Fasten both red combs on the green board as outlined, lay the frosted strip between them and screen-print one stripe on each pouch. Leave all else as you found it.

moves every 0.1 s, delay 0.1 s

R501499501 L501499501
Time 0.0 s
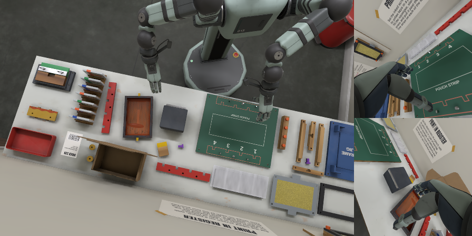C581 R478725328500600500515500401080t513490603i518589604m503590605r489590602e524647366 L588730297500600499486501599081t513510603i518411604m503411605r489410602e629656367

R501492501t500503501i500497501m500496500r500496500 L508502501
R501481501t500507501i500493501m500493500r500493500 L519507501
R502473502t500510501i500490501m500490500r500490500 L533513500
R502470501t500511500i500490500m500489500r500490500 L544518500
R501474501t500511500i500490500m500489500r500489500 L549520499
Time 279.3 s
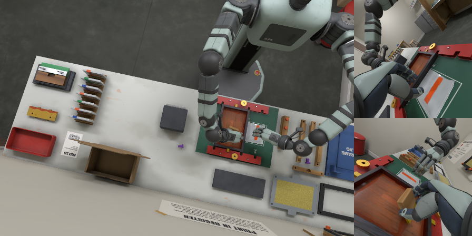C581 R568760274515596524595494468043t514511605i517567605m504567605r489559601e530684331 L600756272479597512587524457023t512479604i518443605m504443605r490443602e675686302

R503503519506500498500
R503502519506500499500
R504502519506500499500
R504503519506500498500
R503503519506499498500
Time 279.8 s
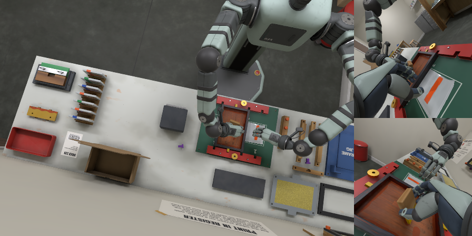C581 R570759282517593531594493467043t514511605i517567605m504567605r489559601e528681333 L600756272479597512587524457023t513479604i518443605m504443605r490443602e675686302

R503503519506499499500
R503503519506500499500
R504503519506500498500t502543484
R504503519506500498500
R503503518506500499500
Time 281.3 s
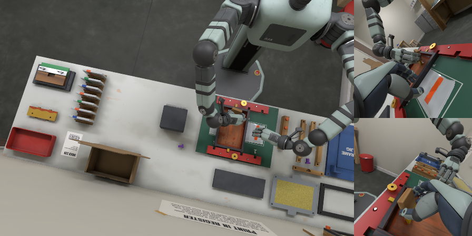C581 R573758297522587544594493467043t513511605i517567605m504567605r490558601e525676336 L598756273479597512587524457023t512479604i518443605m504443605r490443602e674687302

R488476507495500502500t500533491i499481496m500486496r500504501 L470509509499499500500
R478482513491500504500t500531492i500482497 L479511507
R470489518487499505500t502533490i500481496r500502500 L490513505
R467493519485499506500r499500500 L497514502
R466493519485500506500t504537488i500478495m500484496r500499500 L499512501
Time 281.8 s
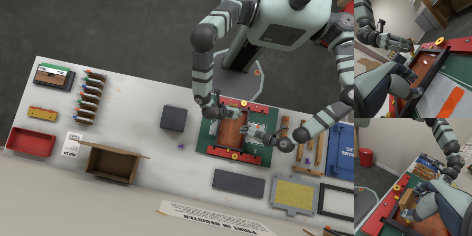C581 R563748301517593533595494468044t511511604i516567605m504567605r490559602e522662346 L586762276480597511588523458023t512479604i518443605m504443605r490443602e665691301

R466493519485500506500t505541485i501476494m500483495r500497500 L501507501
R468494519485500506500t505543484i501475494r500499500
R473495516487500506500r500501500
R478496513490500505500m500482495r500503500
R485497509493500503500t504540486i499477494m500483495
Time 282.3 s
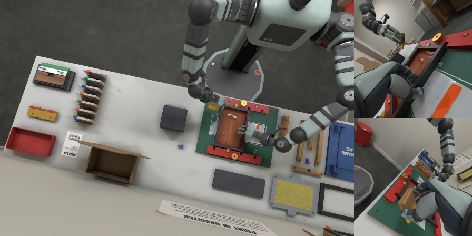C581 R545746310507600505595495469043t512511604i517567605m503567605r489557602e519649360 L585766276479597511588523458023t512479604i518443605m504443605r490443602e664693301

R490498506496500502500t503532491i499481496m500486496r500499500
Rt503531492i500482497m501486497r500497500
R500499502499500501500
Rr500501500
R501499501r500504501
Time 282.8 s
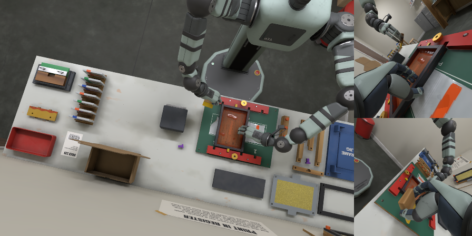C581 R540745312503600497595496470044t513511604i517567605m504567605r489557602e519647365 L585766276479597511588523458023t513479604i518443605m504443605r490443602e664693301

hold
Rr501500500
hold
Rr500498499
hold
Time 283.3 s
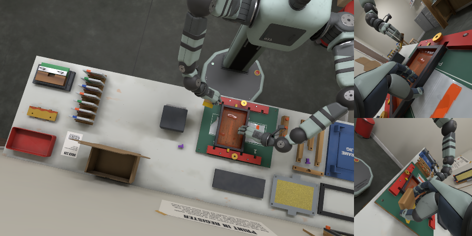C581 R540745312503600497595496470044t513511604i517567605m504567606r490559602e519647365 L585766276479597511588523458023t512479604i518443605m504443605r490443602e664693301

hold
hold
R502499501
hold
hold
hold
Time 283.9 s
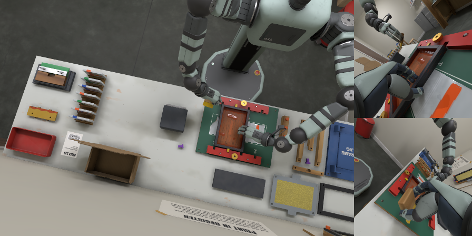C581 R540745312503600497595496470044t512511604i517567605m504567606r489558601e519647365 L585766276479597511588523458023t512479604i518443605m504443605r490443602e664693301

Lt500497500i500503500m500503500r500503500
Lt500496500i500505500m500504500r500505500
Lm500504500
Lt500496500i500505500m500504500r500505500
Li500505500m500504500r500505500
Rt504532491 Lt500501500i500505500m500504500r500505500
Li500505500m500504500r500505500
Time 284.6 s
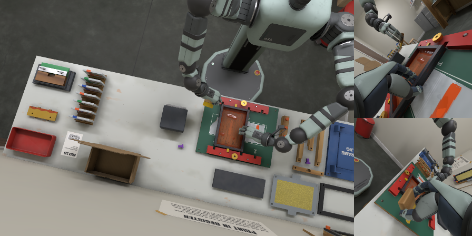C581 R540745312503600497595496470044t512511604i517567605m504567606r489558601e519647365 L585766276479597511588523458013t513475604i518450605m504449605r490449602e664693301

Li500501500m500504500r500505500
Lm500505500r500505500
Lm500505500r500505500
Lm500505500r500505500
Rt501532492i500482496 Lt500499500i500501500m500501500
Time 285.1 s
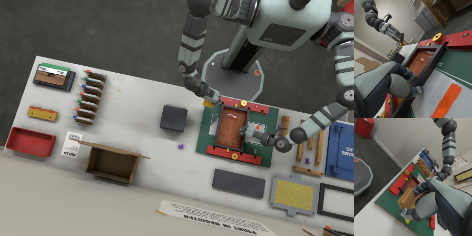C581 R540745312503600497595496470044t514511604i517567605m504567606r489558601e519647365 L585766276479597511588523458011t513477604i518451606m504455605r489457602e664693301

Lt501488497i500507497m500502498r500501500
Lt502478493i499513495m500505497r501502499
Lt503471488i499516493m500507496
Lt503473489r501503498
Li498517493m501508496r501505497
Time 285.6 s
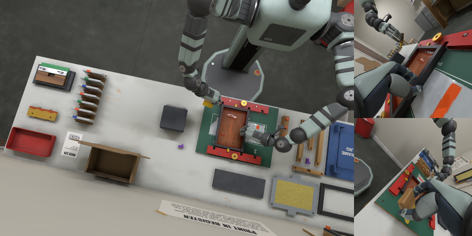C581 R540745312503600497595496470044t514510605i517567605m504567606r489558601e519647365 L585766276479597511588523458006t513474604i518453605m503456605r490459603e664693301

hold
R501499501 Lt501473488i496517492r500503498
hold
hold
L500499501500500500500
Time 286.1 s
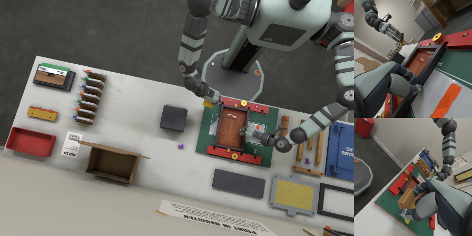C581 R540745312503600497595496470044t514510605i517567605m504567606r489558601e519647365 L585766276480597511588523458005t514473604i516454605m504457605r489459602e664693301

hold
L501498500
L501495500t500474489
Rt500532492 L501491500
L501486501
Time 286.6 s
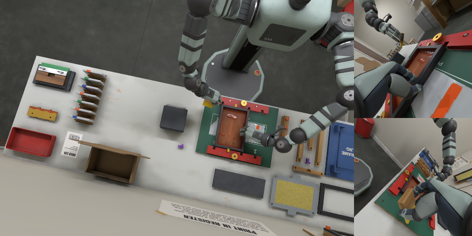C581 R540745312503600497595496470044t514510605i517567605m504567606r489558601e519647365 L585765275480597511588523458005t514473604i516454605m504457605r489459602e663693301

L501483501
L497483501
L491486503
L484490504
L478496506
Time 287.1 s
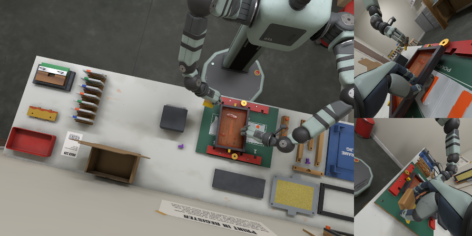C581 R540745312503600497595496470044t512510605i517567605m504567606r489558601e519647365 L583758276480597511588523458006t514473604i516454605m504457605r489459602e663689301

L478499506
L483499505
L490498504t499474489r501502499
hold
hold
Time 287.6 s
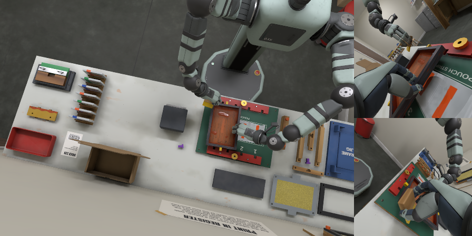C581 R540745312503600497595496470044t512510605i517567605m504567606r489558601e519647365 L573757278480597511588523458006t514473604i516454605m504456605r489459602e656690302

hold
L501499501
Rt503532491i500483497m499487496
hold
hold
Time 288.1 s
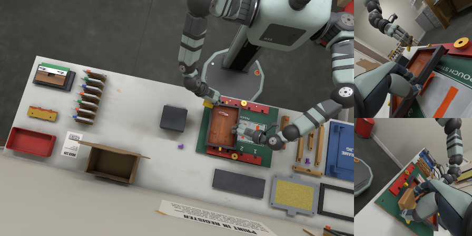C581 R540745312503600497595496470044t513510604i517567605m503567605r489558601e519647365 L573757278480597511588523458006t514473604i516454605m504456605r490459602e656690302

L502501501500501502500t498474489i501518491m500509495r500502499
L502503501501502503500
L502506500502503505500
L502509500502503506500
L503509500502503506500
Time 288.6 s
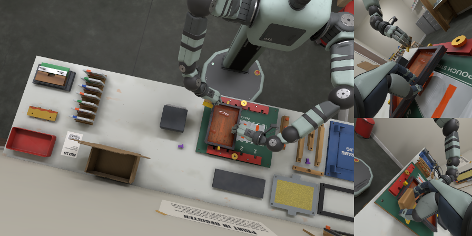C581 R540745312503600497595496470044t514511604i517567605m503567605r489558601e519647365 L573759278475596514585528455005t513473604i516454605m502457605r489458602e656693301

L503507500501502505500
L502507501501501503500
L500508502
L497505501
Rt501532492 L494502500
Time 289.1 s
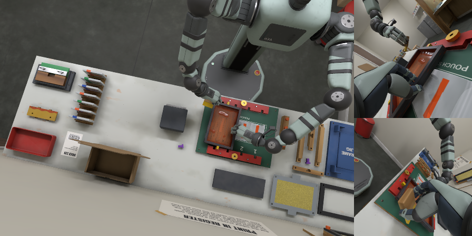C581 R540745312503600497595496470044t514511604i517567605m503567605r489558601e519647365 L573764278471594516582534454005t513473604i516454605m502457605r489458602e655699301

L494500504
L495500507
L494499505t498474489r500502500
L494499502
L495499502
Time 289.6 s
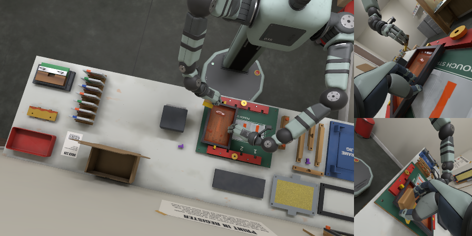C581 R540745312503600497595496470044t513510605i517567605m503567605r489558601e519647365 L569765279471594517582534454006t513473604i516454605m502457605r489459602e653701302

L497499502499501500500
L499500501498501495500
L500500501497500491500
L501500501498500493500
L501499501
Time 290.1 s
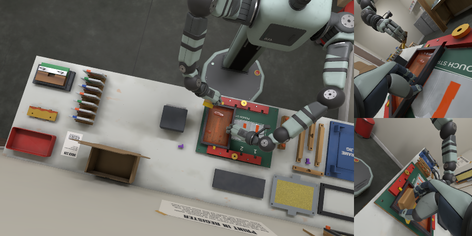C581 R540745312503600497595496470044t513510605i517567605m503567605r489558601e519647365 L568766279479597514585525453005t513473604i516453605m502457605r489459603e648699302

hold
Rt500532492m501487497
Lt496474489
hold
hold
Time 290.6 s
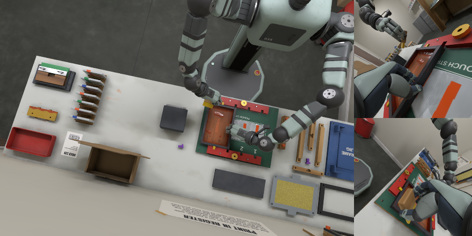C581 R540745312503600497595496470044t512510604i517567605m504567605r489558601e519647365 L568766279480597514585524453006t513473604i516453605m502457605r489459603e648698303

R505499498504500498500 Lt498486495i501510496m501504497
R510500495508500497500 Lt501500500i500501500m500501500r500500501
R515501493512500495500 L501499501t500501500i500499500m500499500r500499500
R518500491515500494500 L501498501
R519500490517500494500 L501497501t499500500i500499500m500499500r500498499
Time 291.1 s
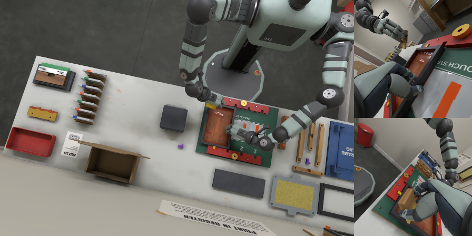C581 R545745310509599512595495469044t511510604i517567605m504567605r489558601e519650361 L568766279480597514585524453009t514476604i516452606m502456605r489459603e648698303

R519501490517500494500 L502495501t499500500m500499500r500498500
R519501490516500493500t503532492 L502494501t499504499i499495499m500495499r500494500
R518502491515500493500 L502492501t499507499i500490499m500488500r501492500
R516504492513500495500 L503489501t500505500i501492499m501489500r500489500
R513507494510500496500 L507487500t500501500i502495500
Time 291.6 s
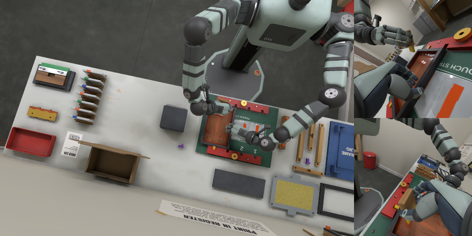C581 R554746305520589541594493468044t512510604i517567605m504567605r489558601e517663349 L568763279480597514585524453022t513481604i516445605m502448605r490452602e648696302

R509512497506500497500 L517487499500498500500t500498500r500492500
R505517500 L527489497499497499500t500497500m501499500
R503517501501500500500 L529491496499497500500i500501500e527492497
R501513502 L525492497500497500500
R501507501 L517494498500498500500
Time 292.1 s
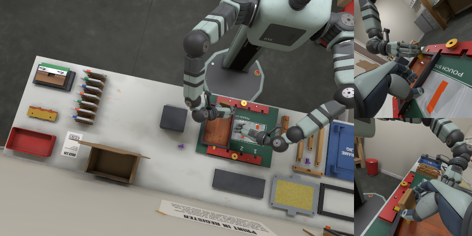C581 R557754304523584549594493467044t512510604i517567605m504567605r489558601e517673343 L579757277480597512587524456023t513479604i518443605m503443605r490442602e659690301

Rt504532491 L511496499
hold
L502499501
hold
hold
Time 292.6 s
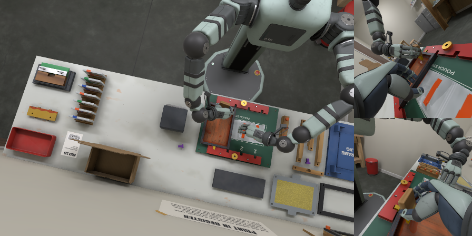C581 R557755304523584548594493467044t513511604i517567605m504567605r489558601e517674343 L583756276480597512587523457023t513479604i517443605m503443605r490442602e664688301

R501501501
R501503501
R501504501499501501500
R501503501
R501502501500500500500
